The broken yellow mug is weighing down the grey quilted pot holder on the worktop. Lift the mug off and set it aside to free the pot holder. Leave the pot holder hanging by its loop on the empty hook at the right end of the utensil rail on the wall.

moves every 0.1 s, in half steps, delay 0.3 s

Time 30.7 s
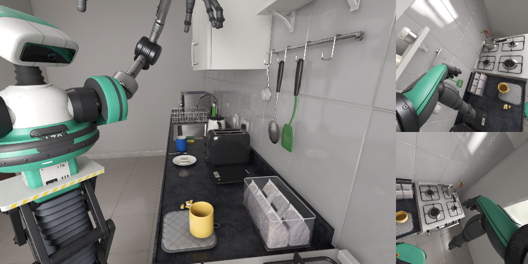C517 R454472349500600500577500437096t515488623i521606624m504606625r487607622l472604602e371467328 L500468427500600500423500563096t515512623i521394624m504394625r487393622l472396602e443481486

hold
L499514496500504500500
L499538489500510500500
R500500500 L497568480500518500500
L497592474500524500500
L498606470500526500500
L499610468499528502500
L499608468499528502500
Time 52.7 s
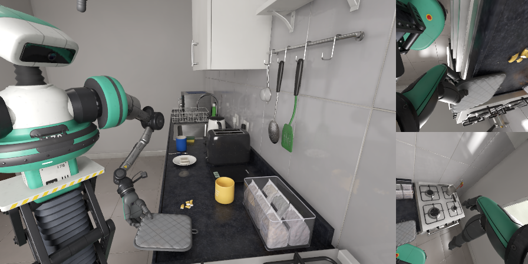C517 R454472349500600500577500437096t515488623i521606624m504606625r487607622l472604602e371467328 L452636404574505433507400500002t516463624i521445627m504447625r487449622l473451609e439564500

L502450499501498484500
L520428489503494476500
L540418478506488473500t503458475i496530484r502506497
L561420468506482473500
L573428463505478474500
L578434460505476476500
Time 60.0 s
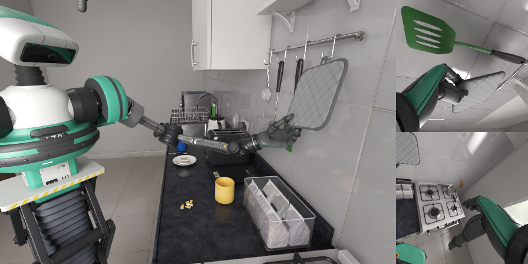C517 R454472349500600500577500437096t515488623i521606624m504606625r487607622l472604602e371467328 L574538403531421446405475483002t516464624i522446627m505448625r487451621l473451609e466573468

Lt500500499i500499500m500499500r500499500
Lt500501499l500498500
Lt499501500i500498500m500498500r500498500l500497500
Lt499501500i500498500m500498500r500498500l500497500
L500500500t499503500i500494500m500495500r500496499l500494500
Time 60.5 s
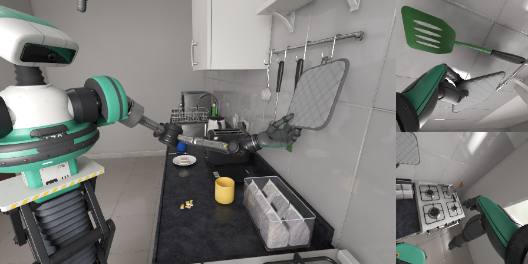C517 R454472349500600500577500437096t515488623i521606624m504606625r487607622l472604602e371467328 L574538403531421447405474483005t517466625i522445627m506447625r487450622l473451609e466573468

Lt499508499i500488499m500489500r500481501l500486500
Lt499512500i499485499m499485501r500481500l499482500
Lt499514500i499484499m499484501r500481500l500481500
Lt500515500i500485499m499482500r500485499l499483501
Lt500516500i500484500m499482500r500483500l500481500
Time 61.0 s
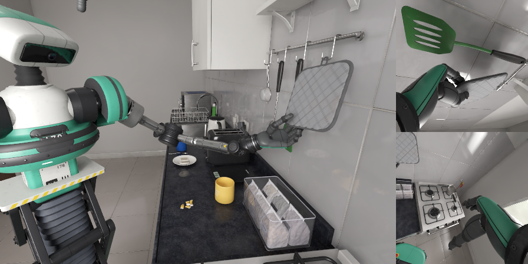C517 R454472349500600500577500437096t515488623i521606624m504606625r487607622l472604602e371467328 L574538403531421446405474483017t516471624i522438626m506440625r487442622l473442609e466573468

Lt500515500i500486500m499484500r500484500l500484498
Lt500509500i500491500m500491500r500490500
Ll501496499
hold
hold
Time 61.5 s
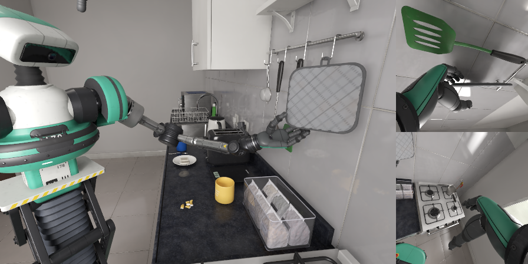C517 R454472349500600500577500437096t515488623i521606624m504606625r487607622l472604602e371467328 L574538403531421446405475483062t515492624i521415626m504414626r487415622l472413610e466573468

hold
hold
hold
L500500500
L500506500
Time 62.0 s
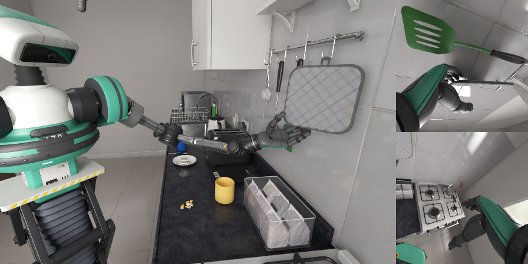C517 R454472349500600500577500437096t515488623i521606624m504606625r487607622l472604602e371467328 L574538403531421446405475483075t515498624i521409625m504408625r487408622l473407608e466573468

L500510500
L498512499
L498512499
L498516501
L498518501501500502500
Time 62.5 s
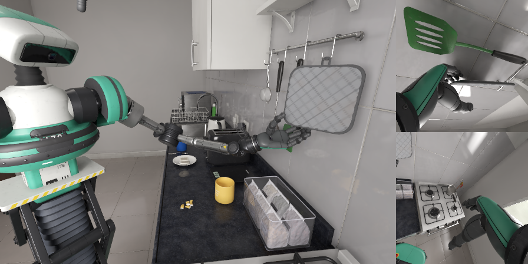C517 R454472349500600500577500437096t515488623i521606624m504606625r487607622l472604602e371467328 L574539403531421446405474483075t515498624i521409625m504408625r487408622l473406607e466573468

L494528500501500504500
L488538499500500508500
L476544497499500510500
L462538495499500512500
L437528494498500514500
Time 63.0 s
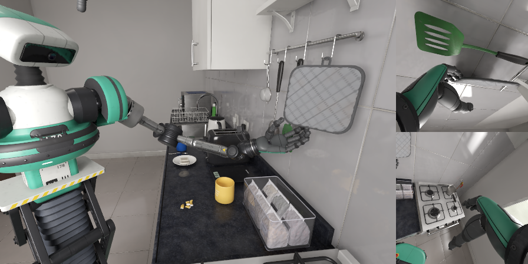C517 R454472349500600500577500437096t515488623i521606624m504606625r487607622l472604602e371467328 L573543403532422446405473483075t515498624i521409625m504408625r487408622l473406607e465574469

L415514492497500518500
L402506492497500518500
L405502491497500516500
L425502493499500512500
L450502494500500508500
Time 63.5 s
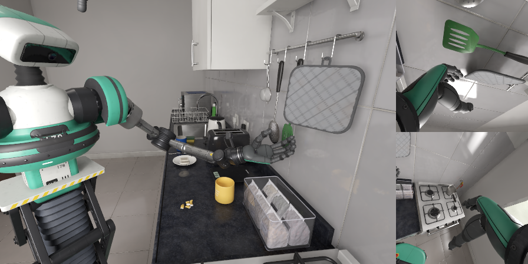C517 R454472349500600500577501437096t515488623i521606624m504606625r487607622l472604602e371467328 L561552402541426447409461483075t515498624i521409625m504408625r487408622l473406607e454581474

L476500497
hold
L498498499
hold
hold
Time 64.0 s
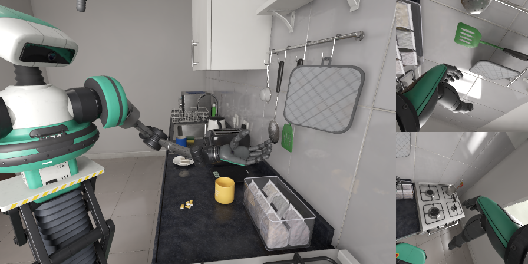C517 R454472349500600500577500437096t515488623i521606624m504606625r487607622l472604602e371467328 L545554400549430448414452484075t515498624i521409625m504408625r487408622l473406607e445582481

hold
hold
hold
hold
hold
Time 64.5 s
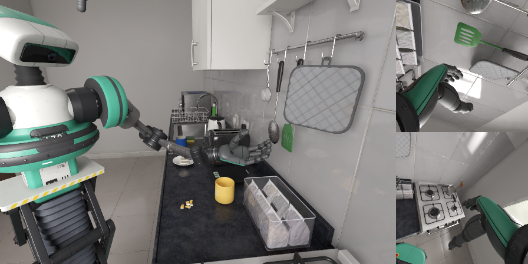C517 R454472349500600500577500437096t515488623i521606624m504606625r487607622l472604602e371467328 L545553400549430448414452484075t515498624i521409625m504408625r487408622l473406607e445582481

hold
hold
hold
hold
hold
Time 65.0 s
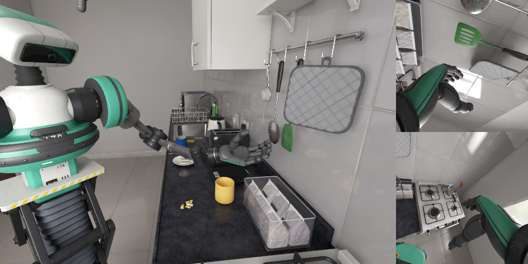C517 R454472349500600500577500437096t515488623i521606624m504606625r487607622l472604602e371467328 L545554400549430448414452484075t515498624i521409625m504408625r487408622l473406607e445582481

hold
hold
hold
hold
hold
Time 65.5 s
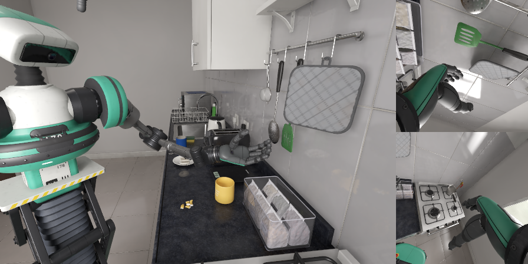C517 R454472349500600500577500437096t515488623i521606624m504606625r487607622l472604602e371467328 L545554400549430448414452484075t515498624i521409625m504408625r487408622l473406607e445582481

done
